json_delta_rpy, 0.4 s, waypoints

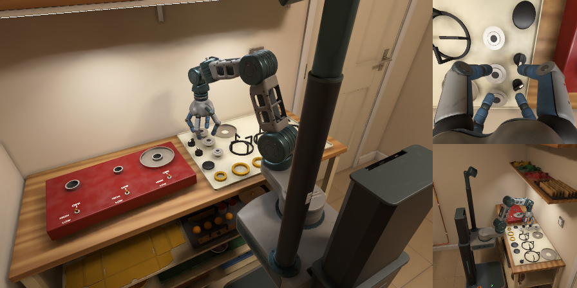R 585 107 99, 0 0 -100, 71 71 0, 75, tips 0 -47 157, 47 0 158, 0 47 158, -47 0 158. Base. Camera -333 493 711, 74 -36 -57, -46 -89 -3

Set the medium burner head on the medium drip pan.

{"arm": {"position": {"x": 5.1, "y": -23.2, "z": -15.0}, "rotation": {"roll": -0.1, "pitch": -0.1, "yaw": 0.0}, "thumb": {"thumb_x": 0.0, "thumb_y": -0.7, "thumb_z": 0.1}, "index": {"index_x": 0.7, "index_y": 0.0, "index_z": 0.1}, "middle": {"middle_x": 0.0, "middle_y": 0.7, "middle_z": 0.1}, "ring": {"ring_x": -0.7, "ring_y": 0.0, "ring_z": 0.1}}, "base": {"forward": -0.1, "left": 0.0, "turn_left": 0.0}}
